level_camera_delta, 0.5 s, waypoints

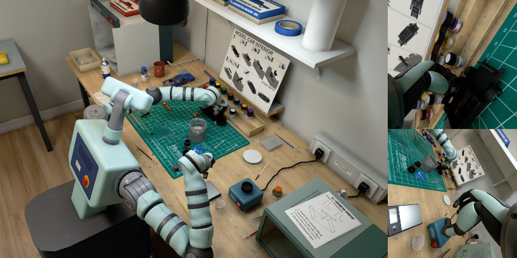R 88 904 801, 26 96 10, 37 -20 91, 20, tips 14 17 91, 14 62 91, 5 36 62. L 179 1072 1373, -13 96 26, -87 2 -50, 0, tips 12 -34 104, 20 -44 105, 5 -44 105. Base. Camera 1889, 2 66 75, 100 -3 0

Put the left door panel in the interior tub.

R500500500500500500499t500500500i500500501m500500500 L501506500495497498500t502490496i499506498m500506497 B500500500
